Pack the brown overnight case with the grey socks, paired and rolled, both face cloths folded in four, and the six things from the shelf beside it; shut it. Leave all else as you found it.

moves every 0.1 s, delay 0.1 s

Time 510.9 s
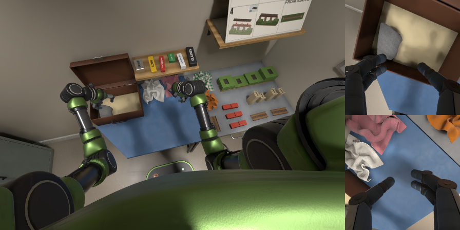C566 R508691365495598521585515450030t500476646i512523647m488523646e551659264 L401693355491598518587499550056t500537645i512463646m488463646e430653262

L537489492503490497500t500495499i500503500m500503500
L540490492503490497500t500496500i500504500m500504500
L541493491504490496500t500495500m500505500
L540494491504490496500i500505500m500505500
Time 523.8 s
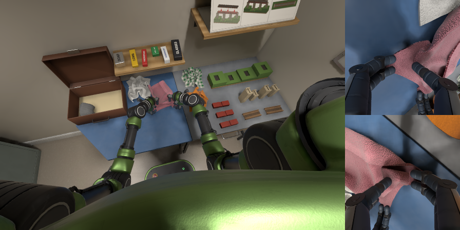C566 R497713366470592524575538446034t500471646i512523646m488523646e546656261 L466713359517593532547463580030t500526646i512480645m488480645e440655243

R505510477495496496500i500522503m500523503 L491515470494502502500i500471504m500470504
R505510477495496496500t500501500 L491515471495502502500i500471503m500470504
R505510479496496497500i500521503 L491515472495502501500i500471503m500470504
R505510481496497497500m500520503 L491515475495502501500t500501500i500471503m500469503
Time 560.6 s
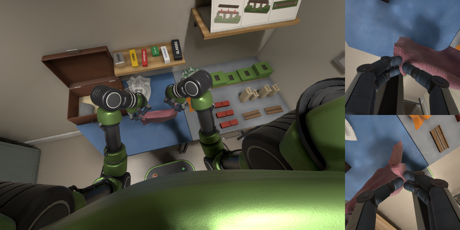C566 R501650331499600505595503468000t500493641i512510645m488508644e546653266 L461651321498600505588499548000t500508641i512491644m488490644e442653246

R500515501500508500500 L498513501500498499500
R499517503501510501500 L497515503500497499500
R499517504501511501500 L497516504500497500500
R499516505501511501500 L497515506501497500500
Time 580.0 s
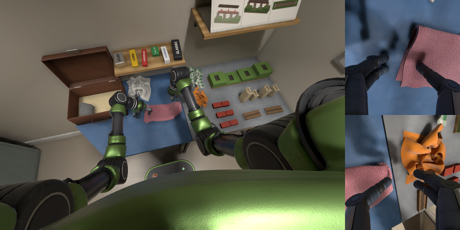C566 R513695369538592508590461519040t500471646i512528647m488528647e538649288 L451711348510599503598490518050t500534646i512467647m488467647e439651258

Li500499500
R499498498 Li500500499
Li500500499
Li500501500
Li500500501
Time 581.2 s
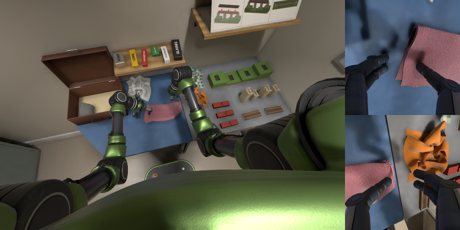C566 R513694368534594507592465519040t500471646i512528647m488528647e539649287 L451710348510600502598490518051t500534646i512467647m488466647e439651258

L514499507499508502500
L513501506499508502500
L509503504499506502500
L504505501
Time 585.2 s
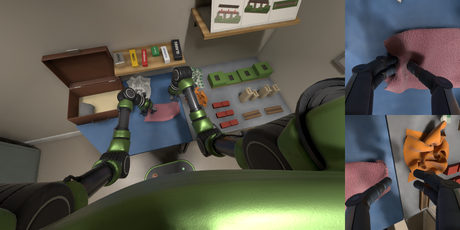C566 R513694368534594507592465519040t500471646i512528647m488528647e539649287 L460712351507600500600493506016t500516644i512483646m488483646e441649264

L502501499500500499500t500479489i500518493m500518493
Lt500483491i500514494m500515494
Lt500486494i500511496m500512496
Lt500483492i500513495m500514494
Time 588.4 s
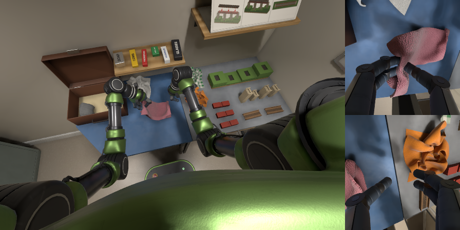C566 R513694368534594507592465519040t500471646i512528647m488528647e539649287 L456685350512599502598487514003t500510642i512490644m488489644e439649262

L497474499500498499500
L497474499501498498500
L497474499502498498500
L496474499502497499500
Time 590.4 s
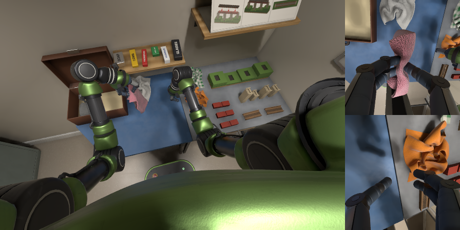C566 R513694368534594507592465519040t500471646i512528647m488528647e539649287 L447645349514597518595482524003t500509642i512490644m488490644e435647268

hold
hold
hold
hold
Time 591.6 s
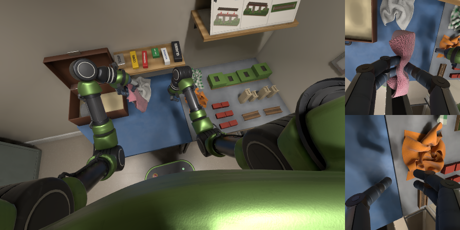C566 R516693367534594507592465519040t500471646i512528647m488528647e543649286 L451644348514597518595482524003t500509642i512490644m488490644e439646268

R500471499e499474503 L501471499e500473503
R500474499e499474502 L500474499e500474501
R500479499e500474501 L500479499e500475498
R500487499e500481501 Le500483497
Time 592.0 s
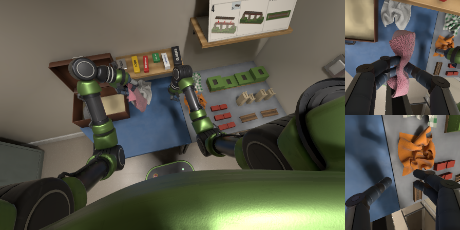C565 R516690367534594507592465518040t500471646i512528647m488528647e542648286 L450641349514597518596482523003t500509642i512490644m488490644e438645269

hold
hold
hold
hold
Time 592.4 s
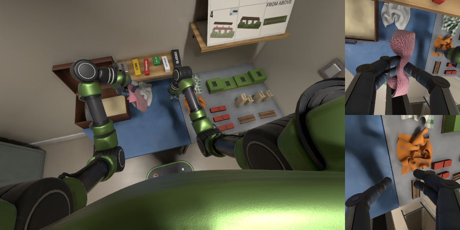C566 R514695367534594507592465519040t500471646i512528647m488528647e541651286 L449647348514597518595482524003t500509642i512490644m488490644e437649267

hold
hold
hold
hold
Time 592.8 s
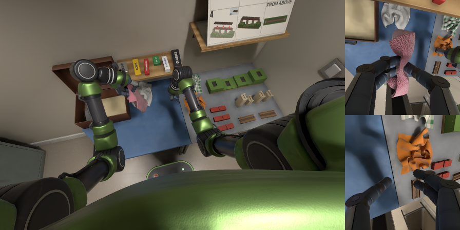C566 R514695367534594507592465519040t500471646i512528647m488528647e541651286 L449647348514597518595482524003t500509642i512490644m488490644e437649267

hold
hold
hold
hold
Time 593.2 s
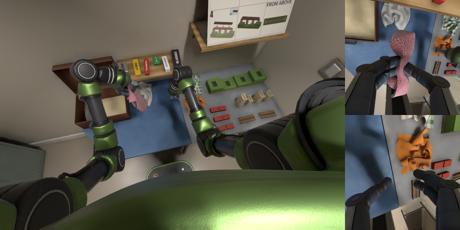C566 R514695367534594507592465519040t500471646i512528647m488528647e541651286 L449646348514597518595482524003t500509642i512490644m488490644e437649267

hold
R500499499500500501500
R498500499500501503500
R496502499500502506500i500499500
R494504499500504510500
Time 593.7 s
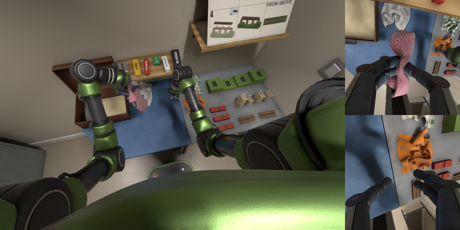C566 R514695367533594507592466519040t500471646i512528647m488528647e541651286 L449646348514597518595482524003t500509642i512490644m488490644e437649267

R492505499500505513500t500502500
R490506499500506516500t500501500i500499500m500499500
R488507499501507518500t500501500
R487508499501507519500i500499500
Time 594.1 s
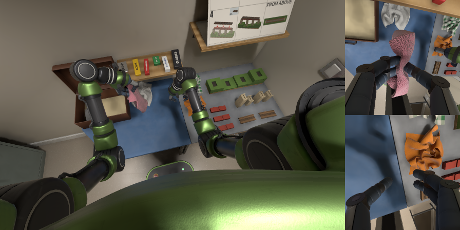C566 R511697367520598505597479514038t500472646i512527647m488528647e543652284 L449646348514597518595482524003t500509642i512490644m488490644e437649267

R487508499501507519500t500502500
R488508499501507518500t500501500i500499500m500499500
R488508499501508518500
R488508498500508519500i500499500m500498500
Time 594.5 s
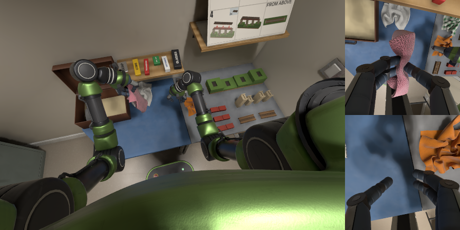C566 R506700367499600505600501506036t500473646i512527647m488527647e545653281 L449646348514597518595482524003t500509642i512490644m488490644e437649267

R487508498500507519500t500501500m500499500
R487508498501507519500i500499500m500498500
R487509498501507519500m500500501
R487509498501507519500i500499500m500499500 L500499499
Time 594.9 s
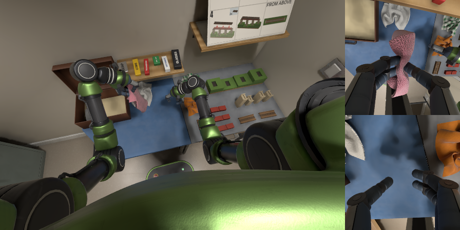C566 R501703367477597506597523497035t500474646i512526647m488526646e547653277 L449646348514597518595482524003t500509642i512490644m488490644e437649267

R487509499501507519500t500501500
R487509498501507518500i500498500m500498500
R488509498501508518500i500500501m500499500
R488508498500507517500t500501500i500499500m500499500
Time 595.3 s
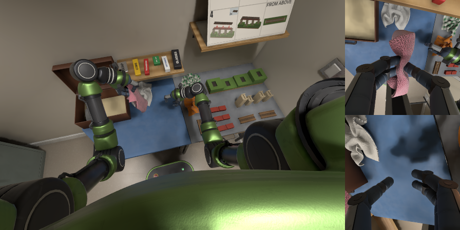C566 R496706366457590510589544490033t500475646i512525646m488525647e549654274 L449646348514597518595482524003t500509642i512490644m488490644e437649267

R489508498500507517500i500499500m500499500
R490507499501505514500
R493505499501504511500
R496502499
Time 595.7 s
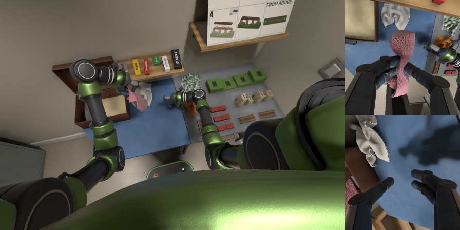C566 R491709366441580514578560483031t500476646i512524647m488524647e549654272 L449646348514597518595482524003t500509642i512490644m488490644e437649267

R498501499500502503500
hold
hold
hold
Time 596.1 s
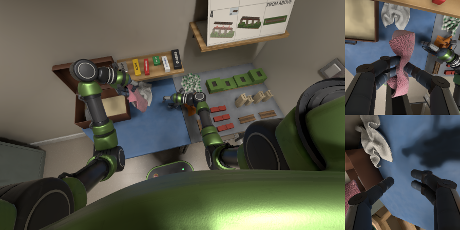C566 R490710366437576516574565481031t500476646i512524647m488523647e549654272 L449646348514597518595482524003t500509642i512490644m488490644e437649267

L497497499501499500500
L493496498502499500500
L487493498503498500500
L483492498504498501500
L479491498505498501500
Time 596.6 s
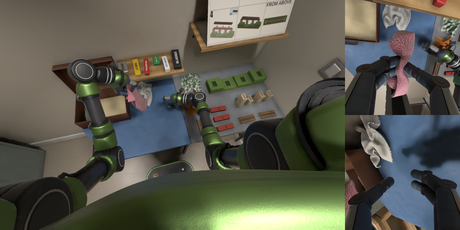C566 R490710366437576516574565481031t500476646i512524647m488523647e549654272 L447645348513597520595482525003t500509642i512490644m488490644e436649267

L477490498505498501500
L476491498506498501500
L476492498506498501500
L476495498506498501500
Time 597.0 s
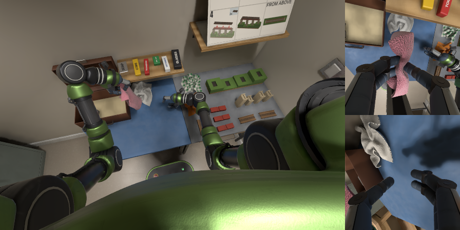C566 R490710366437576516574564481031t500476646i512524647m488523647e549654272 L439642348512596526595481526003t500509642i512490644m488490644e434649266

L476497498505498501500
L475498499504498501500
L475499499504498501500
L475499499504499501500
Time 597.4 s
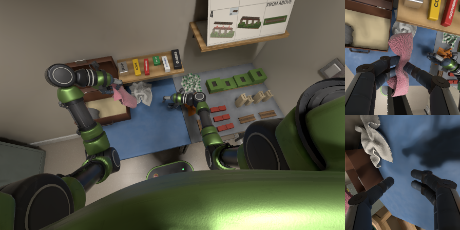C566 R490710366437576516574564481031t500476646i512524647m488523647e549654272 L431641348510594532594481527003t500509642i512490644m488490644e432649264

L475500499504499501500i500516493
L475499500503499501500
L474499500503499501500
L475499500504499501500
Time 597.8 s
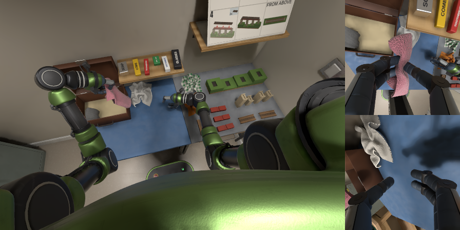C566 R490710366437576516574564481031t500476646i512524647m488523647e549654272 L422641348509593537594480527003t500509642i512490644m488490644e429649264

L474500500504499501500
L475499500504499500500
L475499501504499500500
L475499501504499501500
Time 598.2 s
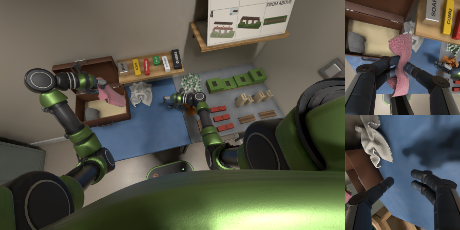C566 R490710366437576516574564481031t500476646i512524647m488523647e549654272 L413641349508591541594480528003t500509642i512490644m488490644e426648263

R501499499 L475500501503499501500
L476500502502499501500
L475501503
L475501504501499501500
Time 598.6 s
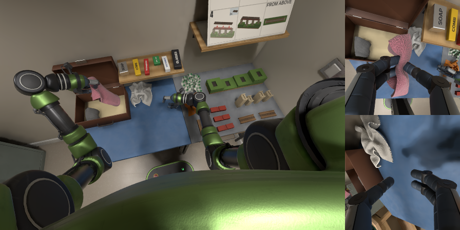C566 R490710366437576516574564481031t500476646i512524647m488523647e549654272 L404641349507590544594480528003t500509642i512490644m488490644e423648264

L473503504
L473504505500500501500
L473505505500500501500
L475507506500499502500
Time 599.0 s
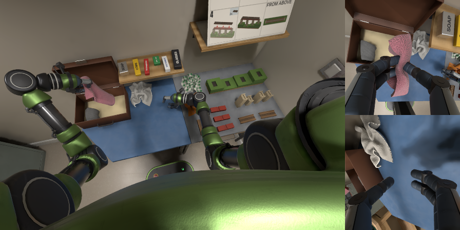C566 R490710366437576516574564481031t500476646i512524647m488523647e549654272 L395642351506589545594480528003t500509642i512490644m488490644e419646266

L477508506
L479509505
L482509505499500501500
L485510504498501501500
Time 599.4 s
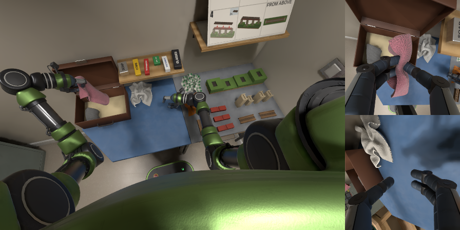C566 R490710366437576516574564481031t500476646i512524647m488523647e549654272 L387645354504590544594481529003t500509642i512490644m488490644e415644267

L488511504497501502500
L490514503496502502500
L491516503495503502500
L492518503494503502500
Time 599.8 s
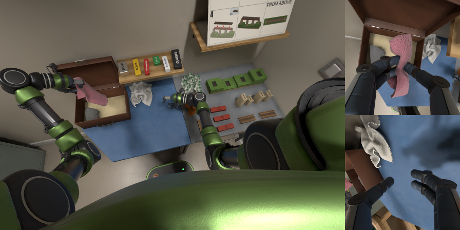C566 R490710366438576516574564481031t500476646i512524647m488523647e550654272 L382650355503591541595484528003t500509642i512490645m488490644e413642269

L493521503494503502500
L494524503494503502500
L495525503495503502500
L496525502495503502500
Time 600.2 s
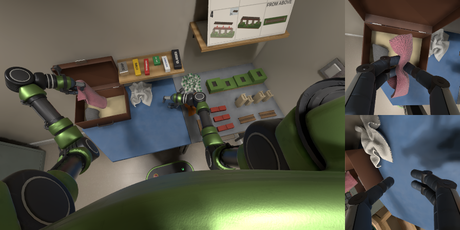C566 R490710366438576516574564481031t500476646i512524647m488523647e549654272 L379657356503594535596488526003t500509642i512490645m488490644e412641272

L498525501495503502500
L499522501496503501500
L500517500497502501500
L501510500
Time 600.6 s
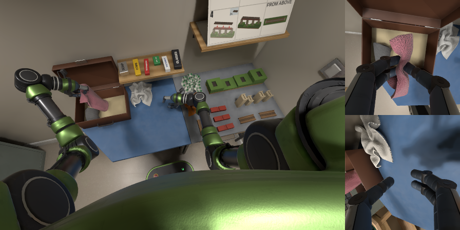C566 R490710366438576516574564481031t500476646i512524647m488523647e550654271 L377666357502596529597491523003t500509642i512490645m488490644e411640273

L501504499
hold
hold
hold
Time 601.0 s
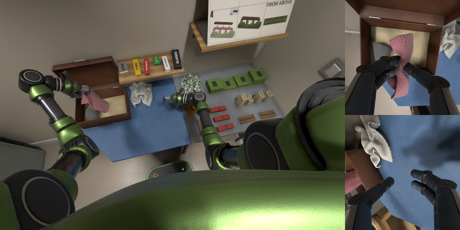C566 R490710366437576516574564481031t500476646i512524647m488523647e550654271 L377669357502596527597492522003t500509642i512490645m488490644e412640273

hold
hold
L501498499
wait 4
L501502500499501500500
L501506500498501500500
L502511501497502500500
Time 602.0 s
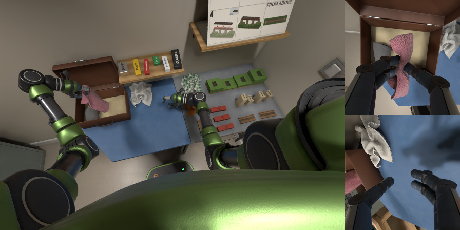C566 R490710366437576516574564481031t500476646i512524647m488523647e549654272 L377669357502596527597492522003t500509642i512490645m488490644e412640273

L502514501497502499500
L502516502496502499500
L503516503496503500500
L504516503496503500500
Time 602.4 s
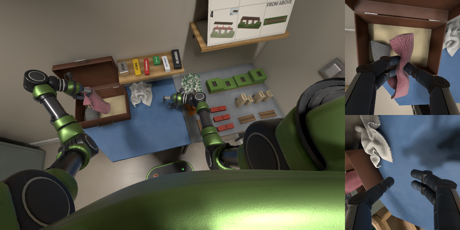C566 R490710366438576516574564481031t500476646i512524647m488523647e549654271 L378674358504597523598492520003t500509642i512490645m488490644e411639275

L505515503496503500500
L506513503496502499500
L508511503497502499500
L510510503497501499500
